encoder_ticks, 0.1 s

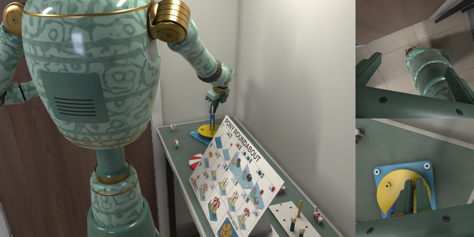R joints 39 17 -18 37 64 -78 136, 525 -300 105, 14 26 -96, 84 -55 -2, 6. L joints -11 37 -37 130 46 -105 -104, 235 199 177, 21 -3 -98, -12 -99 0, 110. Torso joints 554. Base. Camera -1016 -500 866, 86 21 -46, 22 -98 -4
2487,2243,1844,2469,2780,1155,3598,6,1923,2470,1630,3528,2568,849,861,110,554,0,0,2048

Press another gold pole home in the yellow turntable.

2483,2244,1845,2476,2781,1153,3601,0,1924,2469,1630,3527,2568,849,861,110,554,0,0,2048
